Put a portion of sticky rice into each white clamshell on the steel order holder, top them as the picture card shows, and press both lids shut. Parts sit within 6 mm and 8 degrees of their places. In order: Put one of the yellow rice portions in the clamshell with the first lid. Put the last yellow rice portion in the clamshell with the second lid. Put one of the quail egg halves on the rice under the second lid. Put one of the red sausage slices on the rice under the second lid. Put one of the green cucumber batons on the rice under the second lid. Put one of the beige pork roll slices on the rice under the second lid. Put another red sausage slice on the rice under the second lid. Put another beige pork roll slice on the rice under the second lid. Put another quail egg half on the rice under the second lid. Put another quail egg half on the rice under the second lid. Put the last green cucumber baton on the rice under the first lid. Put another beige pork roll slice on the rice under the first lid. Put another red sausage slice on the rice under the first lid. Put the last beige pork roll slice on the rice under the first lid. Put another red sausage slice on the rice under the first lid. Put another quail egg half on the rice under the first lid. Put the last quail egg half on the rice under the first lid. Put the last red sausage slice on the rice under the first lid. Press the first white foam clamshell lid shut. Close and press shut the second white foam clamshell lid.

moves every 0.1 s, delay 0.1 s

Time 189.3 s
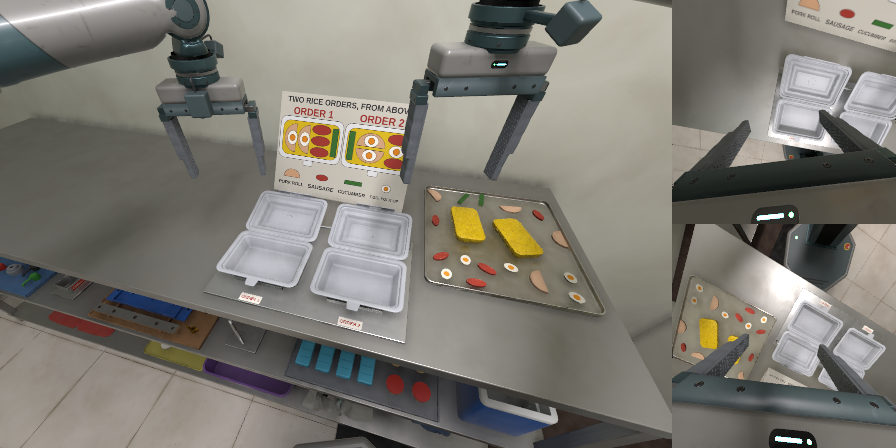C544 R539562341500600500401500486128e619510318 L438579365500600500599500514128e379523305 E492543

hold
hold
hold
hold
hold
hold
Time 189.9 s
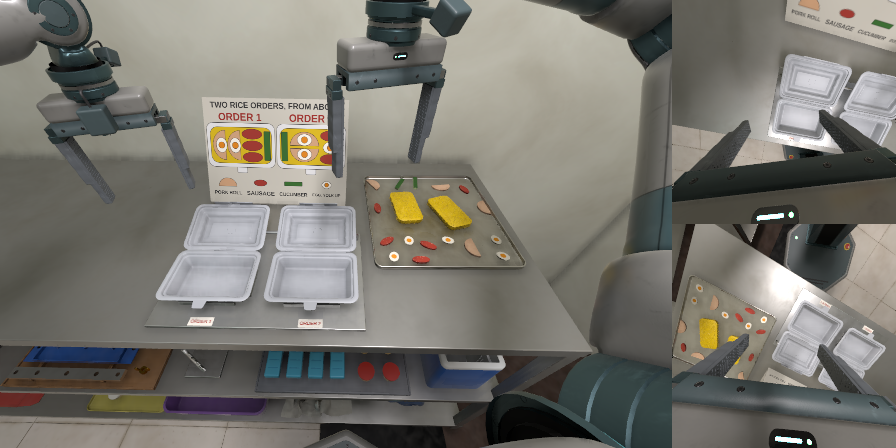C544 R517562346500600500406500467128e600510339 L413579351500600500594500533128e366523280 E481544

hold
R505504503 L493499497
R511509507 L485499495
R522519516 L469499491
R533528523 L454500487
R542537530e534533495 L440500483
R547541534500501500500e536535492 L432500480
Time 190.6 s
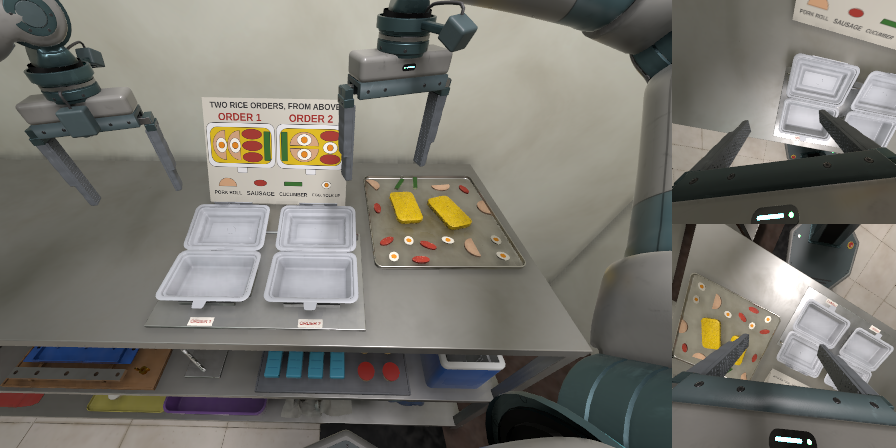C544 R523566351500600500406500467128e605515339 L405579349500600500594500533128e362524276 E481544

R550544536e536536490 L428499479
R551545537e534537489 L427499478
R551545537e531534488 L426499479
R552545538 L427499479
R552545537 L429499479e484507471
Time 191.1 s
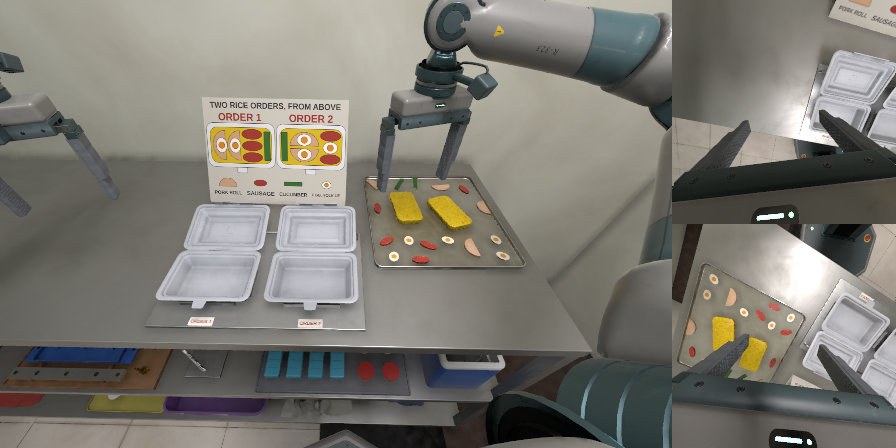C544 R543585367499600499405499468128e622531333 L375579340501600500594499533128e350529259 E481544

R552545538501501499500 L434499481e487506474
R551545538 L447499484e491504482
R552545538 L462499488e495502489
R552545538 L478499493
R552545537501501500500
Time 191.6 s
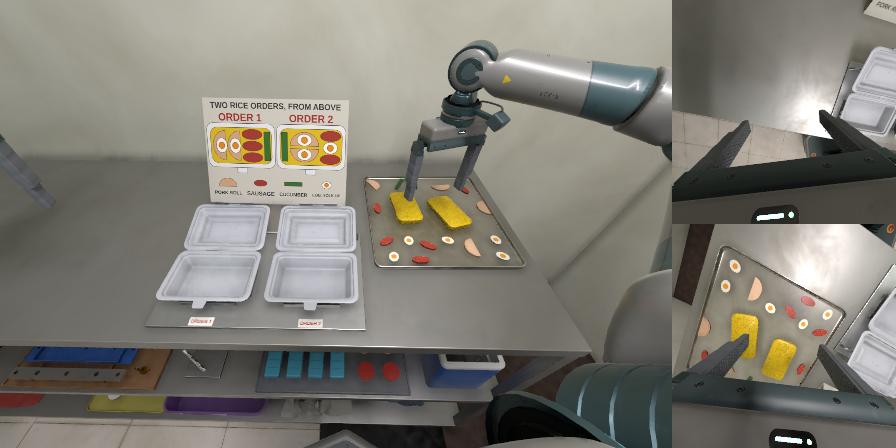C544 R561602381500600499405499469128e629540330 L354579335501600500594499533128e346530252 E481544

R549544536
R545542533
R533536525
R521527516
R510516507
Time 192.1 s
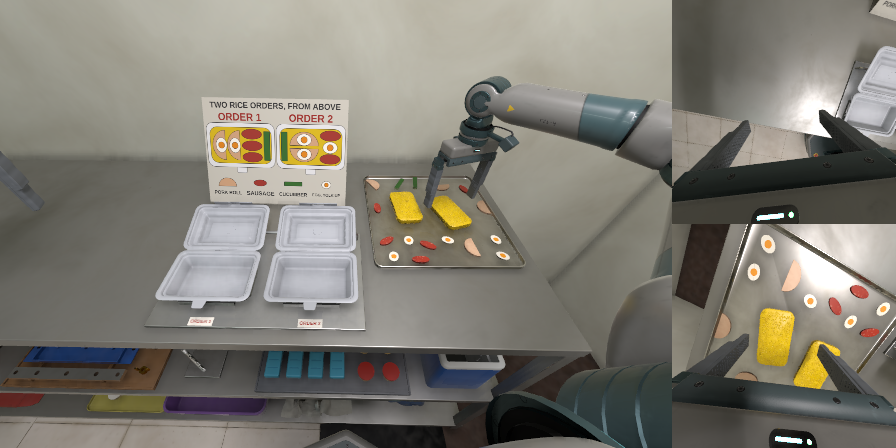C544 R580619394500600499405499469128e632547328 L351579334500600500594500533128e346530251 E481544

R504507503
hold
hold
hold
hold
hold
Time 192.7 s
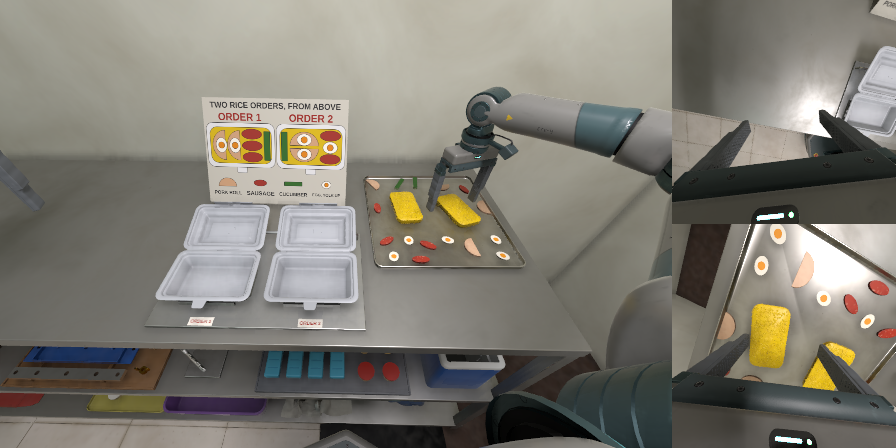C544 R582623397500600500405500469128e632549328 L351579334500600500594500533128e346530251 E481544

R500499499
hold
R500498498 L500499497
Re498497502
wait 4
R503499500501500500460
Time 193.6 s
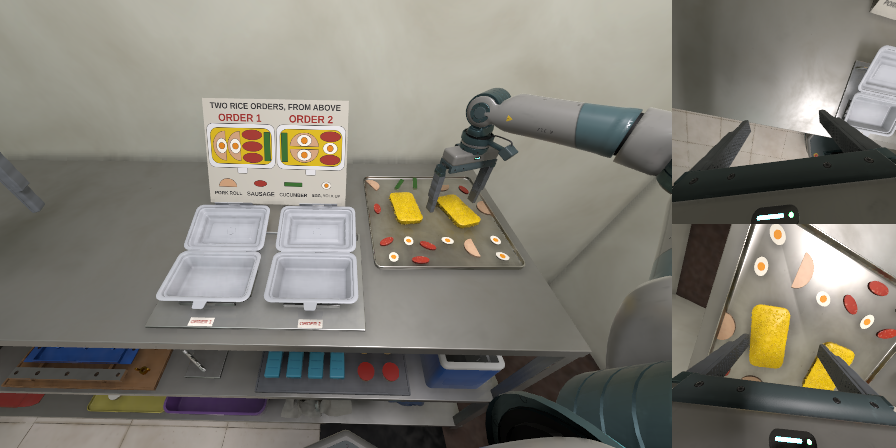C544 R582624396500600500405500469128e632549328 L351579333500600500594500533128e346530250 E481544

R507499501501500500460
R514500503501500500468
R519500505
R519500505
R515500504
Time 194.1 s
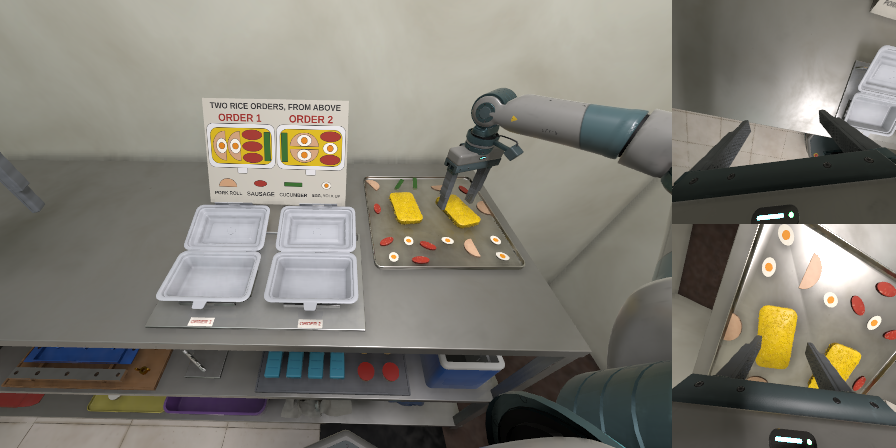C544 R586624398500600500405500469082e634549327 L351579333500600500594500533128e346530250 E481544

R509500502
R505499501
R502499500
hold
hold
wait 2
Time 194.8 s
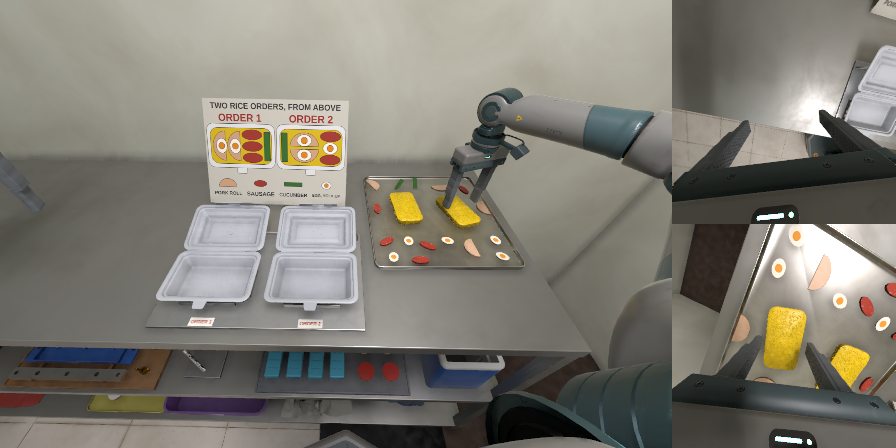C544 R590624399500600500405500469082e634550326 L351579333500600500594500533128e346530250 E481544

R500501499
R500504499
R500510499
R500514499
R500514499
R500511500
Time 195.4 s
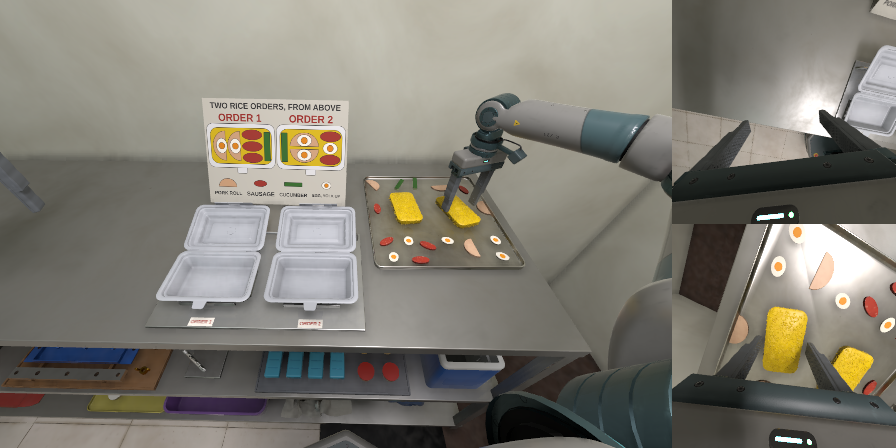C544 R590628399500600500405500469082e634551326 L351579333500600500594500533128e346530250 E481544

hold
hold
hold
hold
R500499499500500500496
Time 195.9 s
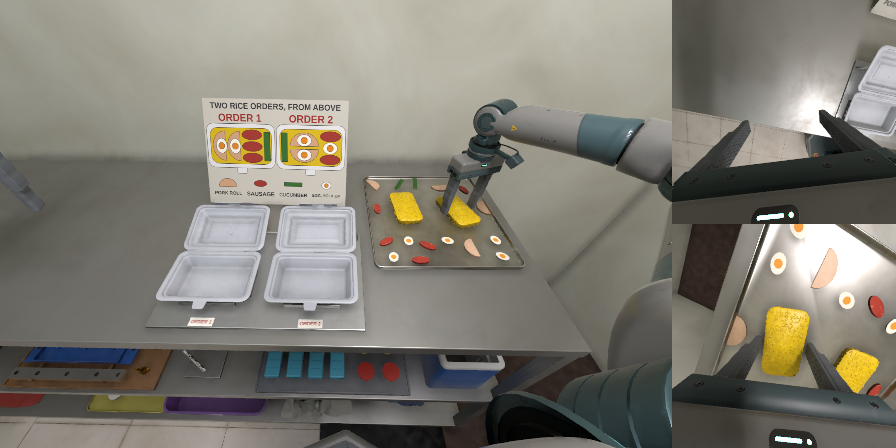C544 R590630399500600500405500469082e634552326 L351579333500600500594500533128e346530250 E481544

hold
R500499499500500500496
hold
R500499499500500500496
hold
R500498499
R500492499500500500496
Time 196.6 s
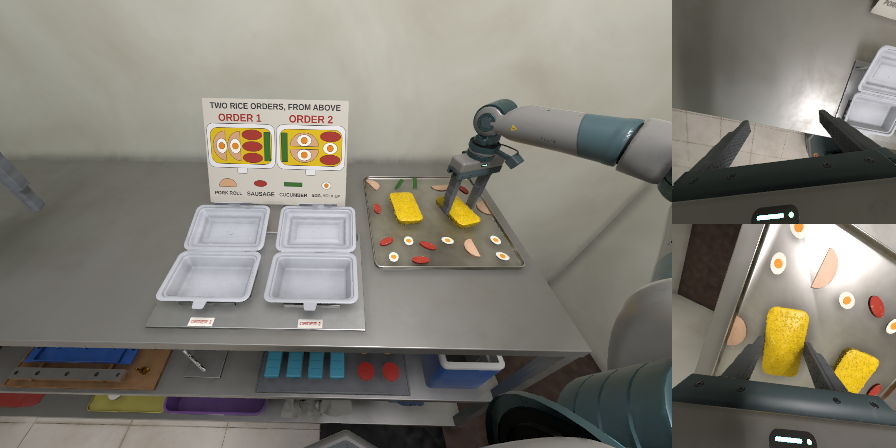C544 R590630399500600500405500469073e634552326 L351579333500600500594500533128e346530250 E481544

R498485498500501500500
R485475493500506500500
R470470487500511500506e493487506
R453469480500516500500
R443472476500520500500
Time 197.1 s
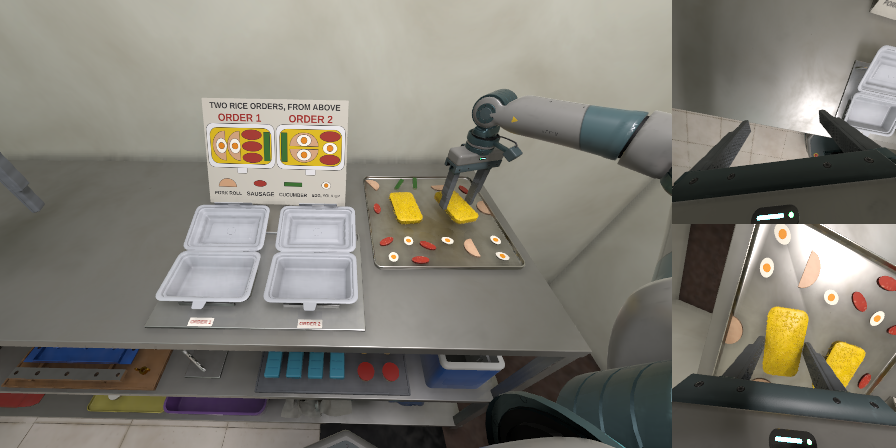C544 R584623397500600500403500476072e633550326 L351579333500600500594500533128e345530250 E481544

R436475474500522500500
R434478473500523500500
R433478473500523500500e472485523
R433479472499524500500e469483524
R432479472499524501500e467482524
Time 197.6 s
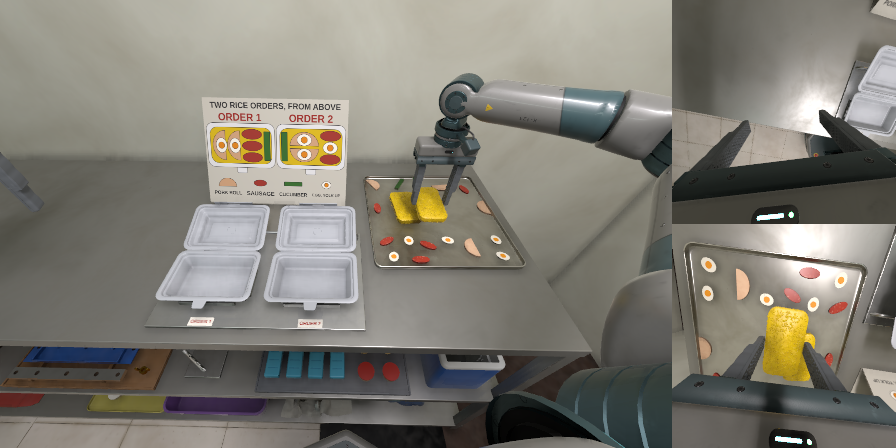C544 R560614387501600501400501506072e627544332 L351579333500600500594500533128e346530250 E481544

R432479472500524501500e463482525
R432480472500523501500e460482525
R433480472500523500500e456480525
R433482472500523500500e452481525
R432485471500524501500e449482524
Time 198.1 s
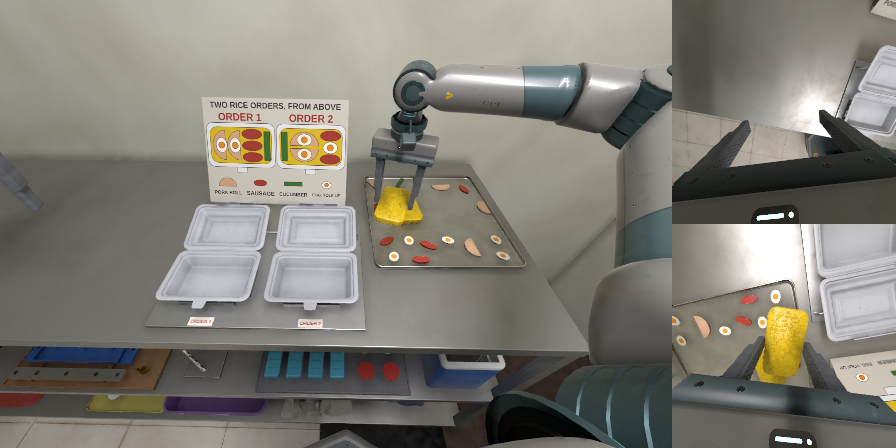C544 R533606377501600501407500537072e613537342 L351579333500600500594500533128e346530250 E481544

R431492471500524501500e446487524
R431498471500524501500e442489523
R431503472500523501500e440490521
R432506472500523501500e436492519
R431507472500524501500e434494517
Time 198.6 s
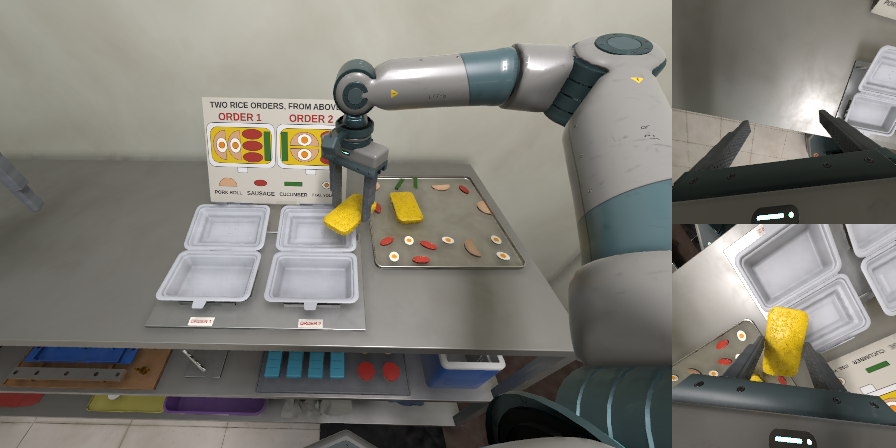C544 R506605366501600501424500565072e592531351 L351579333500600500594500533128e346530250 E481544

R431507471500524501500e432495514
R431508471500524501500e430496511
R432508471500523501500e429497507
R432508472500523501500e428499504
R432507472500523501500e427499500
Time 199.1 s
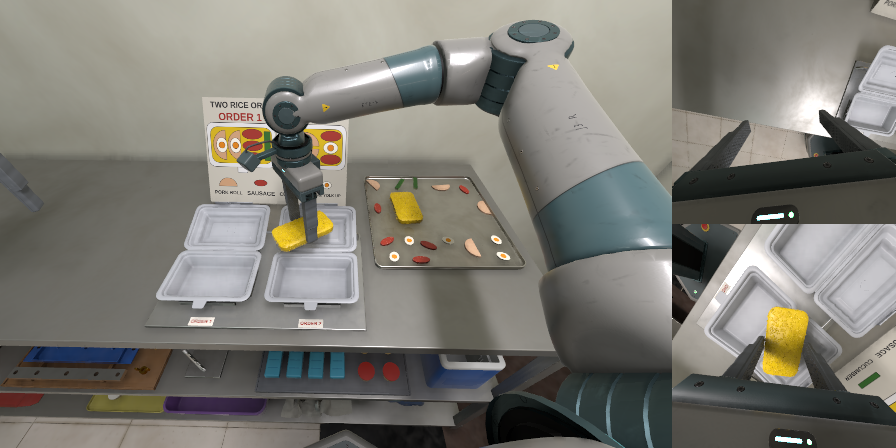C544 R476609354501600500451500587072e560527356 L352579333500600500594500533128e346530250 E481544

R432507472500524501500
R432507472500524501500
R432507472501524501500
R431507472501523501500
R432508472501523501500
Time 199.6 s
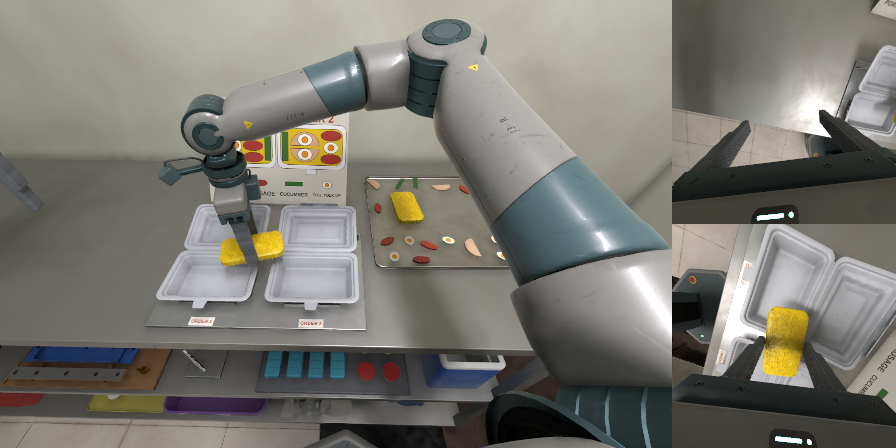C544 R452612345501600500479500598072e538527354 L352579333500600500594500533128e346530250 E481544

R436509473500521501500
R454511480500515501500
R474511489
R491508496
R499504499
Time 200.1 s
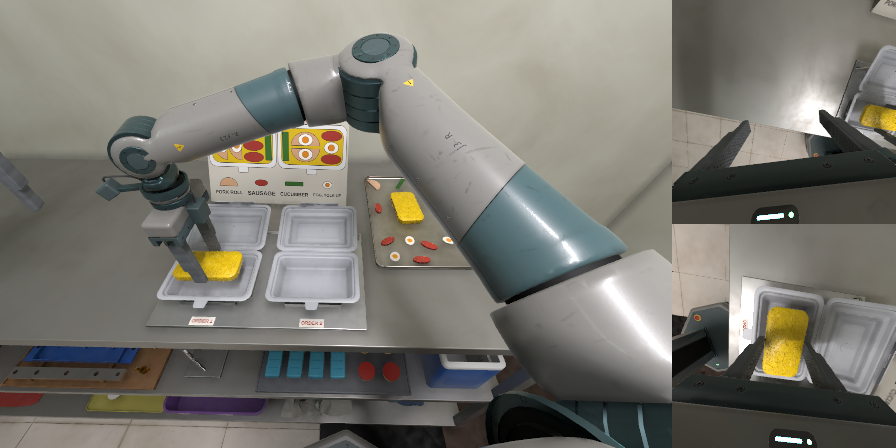C544 R433616337501600500501500600072e516530348 L352579333500600500594500533128e347530250 E481544

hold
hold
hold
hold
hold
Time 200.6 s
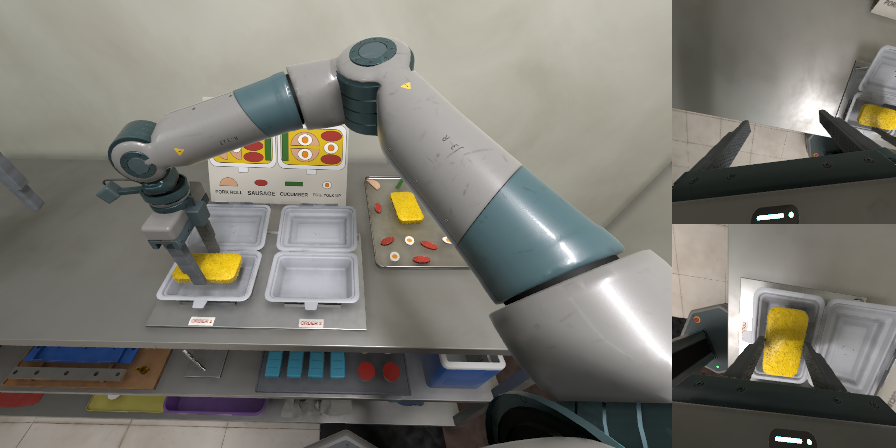C544 R432617336500600500501500600072e515531348 L352579333500600500594500533128e347530250 E481544

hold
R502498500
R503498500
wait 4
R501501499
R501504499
